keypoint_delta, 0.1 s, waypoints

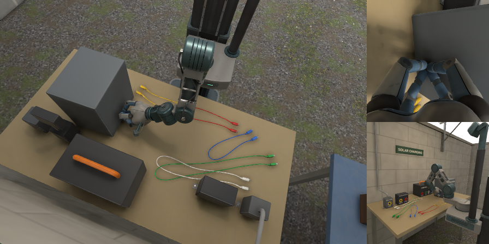R -199 864 433, -77 58 26, -16 -58 80, 6, tips 0 -15 158, 10 0 154, 0 10 154, -16 0 157. Base. Camera 922, 8 90 42, 100 -9 0

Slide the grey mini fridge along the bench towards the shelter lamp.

R460501522501503497499494511t500500500i520500510m500509505r500500501 B500500500
